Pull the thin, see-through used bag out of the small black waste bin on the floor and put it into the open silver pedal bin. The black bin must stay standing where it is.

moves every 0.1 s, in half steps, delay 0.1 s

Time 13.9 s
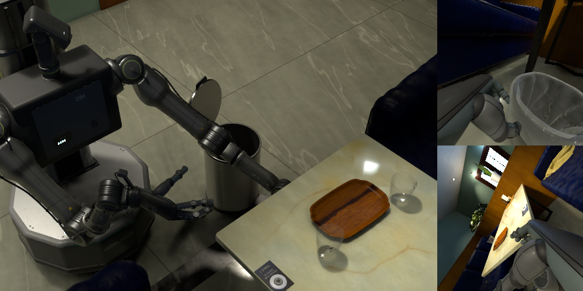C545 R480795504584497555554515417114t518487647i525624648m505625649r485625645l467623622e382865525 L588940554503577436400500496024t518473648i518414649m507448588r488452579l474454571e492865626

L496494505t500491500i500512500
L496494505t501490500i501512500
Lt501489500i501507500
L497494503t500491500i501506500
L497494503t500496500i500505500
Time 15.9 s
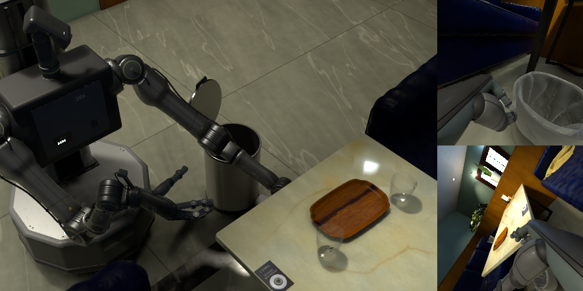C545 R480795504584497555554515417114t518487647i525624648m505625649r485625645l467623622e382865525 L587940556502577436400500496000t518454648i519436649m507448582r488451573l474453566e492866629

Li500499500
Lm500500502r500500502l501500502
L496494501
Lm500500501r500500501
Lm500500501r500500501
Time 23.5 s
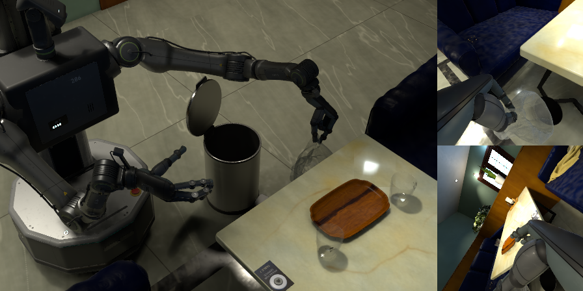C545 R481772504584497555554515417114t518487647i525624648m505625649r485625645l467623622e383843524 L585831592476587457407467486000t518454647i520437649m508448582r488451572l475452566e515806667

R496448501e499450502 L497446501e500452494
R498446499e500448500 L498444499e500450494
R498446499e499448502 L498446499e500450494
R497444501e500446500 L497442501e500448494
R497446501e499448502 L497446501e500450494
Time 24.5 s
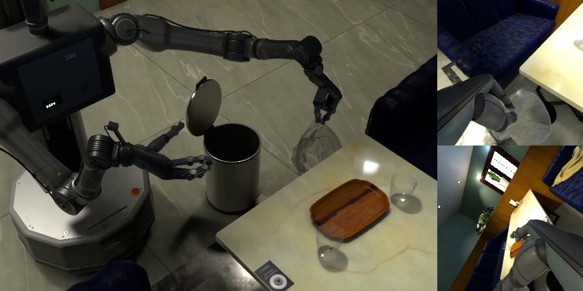C545 R481749504584497555554515417114t518487647i525624648m505625649r485625645l467623622e383820524 L585808592476587457407467486000t518454647i520437649m508448582r488451572l475452566e515783667

R496444499e500446500 L497442501e500448494
R497442501e502446501 L497442501e500448494
R497446501e501446503 L497444501e500450494
R497446501e501448503 L497444501e500450494
R497446501e500448500 L498444499e501450492
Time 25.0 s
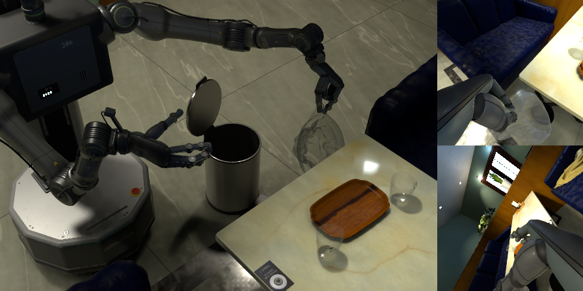C545 R481738504584497555554515417114t518487647i525624648m505625649r485625645l467623622e383808524 L585796592476587457407467486000t518454647i520437649m508448582r488451572l475452566e515772667

R497444501e500448500 L498444499e501452492
R497446501e500448500 L498444499e501452492
R496448499e500450500 L497448501e500452494
R496448499e500448500 L497446501e500452494
R496448501e500448500 L496446501e500452494
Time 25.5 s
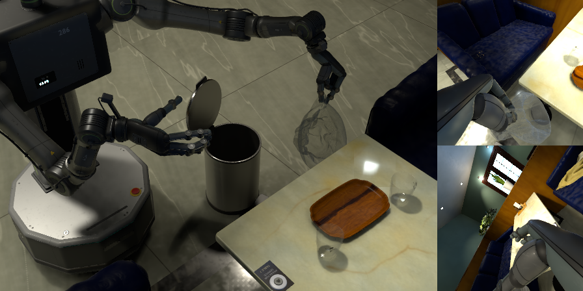C545 R481727504584497555554515417114t518487647i525624648m505625649r485625645l467623622e383797524 L585785592476587457407467486000t518454647i520437649m508448582r488451572l475452566e515761667

R497446501e502448501 L496444501e500452494
R497446501e502448501 L497446501e500452494
R497446501e502448501 L497446501e501452492
R497448501e499450502 L497448501e501454492
R496454501e499454504 L496452499e498456493
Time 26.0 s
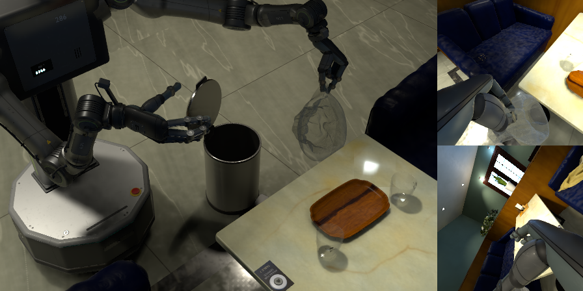C545 R481716504584497555554515417114t518487647i525624648m505625649r485625645l467623622e383786524 L585774592476587457407467486000t518454647i520437649m508448582r488451572l475452566e515749667

R496462499e498460508 L497462501e498462493
R496472501e498470508 L497472501e498472493
R497482501e499480504 L497482501
hold
hold
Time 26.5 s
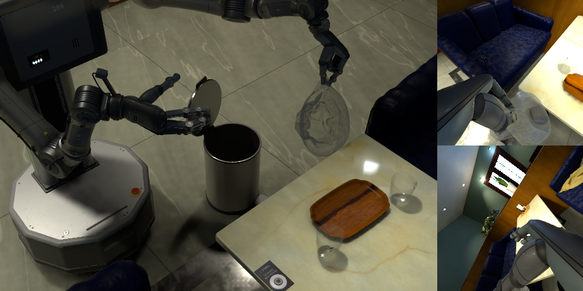C545 R481710504584497555554515417114t518487647i525624648m505625649r485625645l467623622e382780525 L585769592476587458407467486000t518454647i520437649m508448582r488451572l475452566e514743667

hold
hold
hold
hold
L486510512498494493500
L473526525494488487500
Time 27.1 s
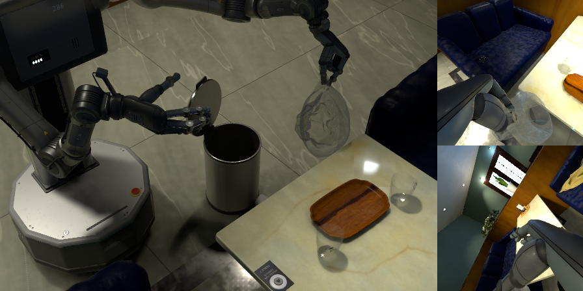C545 R481710504584497555554515417114t518487647i525624648m505625649r485625645l467623622e382780525 L585769592477587457406468485000t518454647i520437649m508448582r488451572l475452566e514744668

L455548542490478484500
L440560554488474484500
L427568565490470484500
L416572572492470487500
L410572576492470491500
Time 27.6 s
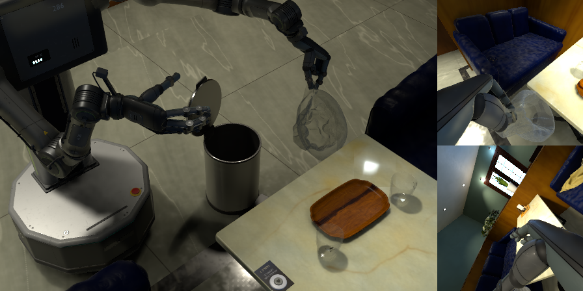C545 R481710504584497555554515417114t518487647i525624648m505625649r485625645l467623622e382780525 L573782603497586449408479468000t518454647i520437649m508448582r488451572l475452566e504749693

L409572580494472494500
L410570582497472497500
L412566585498474499500
L411564587499474502500
L409562586499474504500
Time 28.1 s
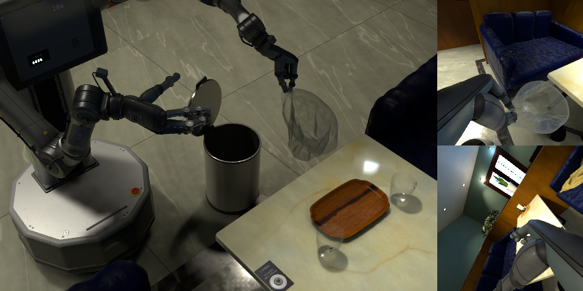C545 R481710504584497555554515418114t518487647i525624648m505625649r485625645l467623622e382780525 L554798620511584448415481450000t518454647i520436649m508448582r488451572l475452566e490749713

L409560586500474506500
L411558587499474508500
L410556589501476509500
L410556589503476511500
L408554588503476511500
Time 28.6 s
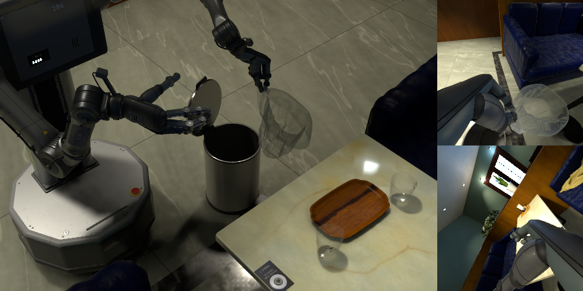C545 R481710504584497555554515417114t518487647i525624648m505625649r485625645l467623622e382780525 L534811638517585450428476435000t518454647i520436649m508448582r488451572l475452566e477749727

L410552589503476511500
L414548584503476511500
L420542577503480511500
L434532561501484509500
L449524549502488507500
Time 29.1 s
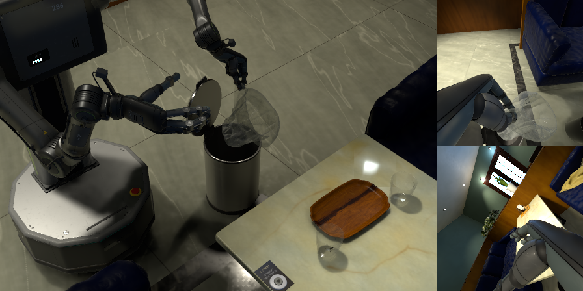C545 R480710504584497555554515417114t518487647i525624648m505625649r485625645l467623622e382780525 L516821655519587454441472424000t518454647i520436649m508448582r488451572l475452566e463748737

L467512529503492505500
hold
L494500504
hold
hold
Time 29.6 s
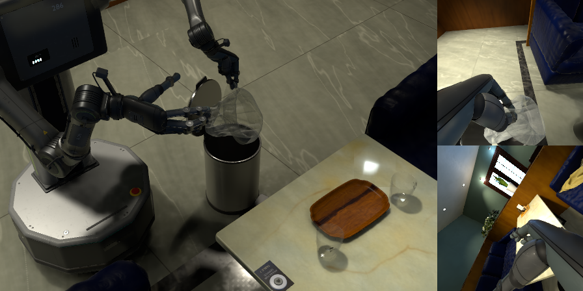C545 R481710504584497555554515417114t518487647i525624648m505625649r485625645l467623622e382780525 L512823659518587455445471422000t518454647i520436649m508448582r488451572l475452566e460748739

hold
hold
hold
hold
hold
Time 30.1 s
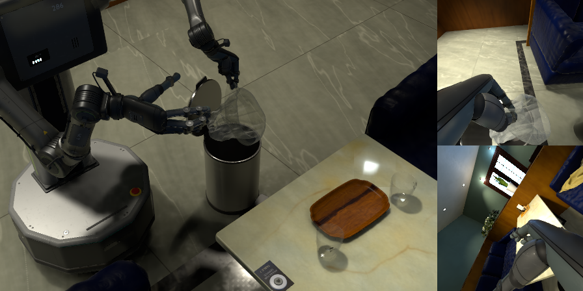C545 R481710504584497555554515417114t518487647i525624648m505625649r485625645l467623622e382780525 L512823659518588455445471422000t518454647i520436649m508448582r488451572l475452566e460748739

hold
hold
hold
hold
hold
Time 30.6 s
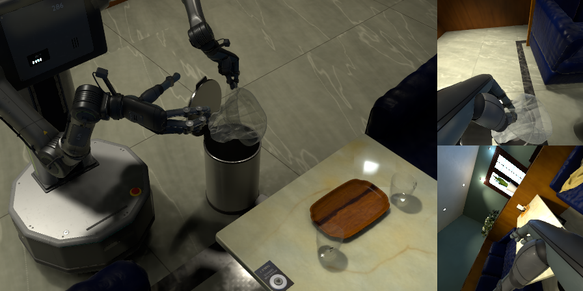C545 R481710504584497555554515417114t518487647i525624648m505625649r485625645l467623622e382780525 L512823659518588455445471422000t518454647i520436649m508448582r488451572l475452566e460748739

hold
hold
hold
hold
hold
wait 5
